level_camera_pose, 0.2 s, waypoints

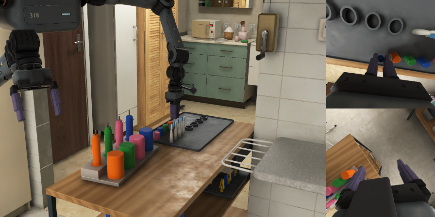R -338 325 1016, 25 89 -37, -80 -3 -60, 94. L 61 567 1754, 0 100 0, -47 0 -88, 19. Camera 619, 0 29 96, 100 -1 0
R416581504525589463420497440094 L515642688500600500453500412019

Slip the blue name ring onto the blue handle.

R415581504 L513629685500600500455500411016
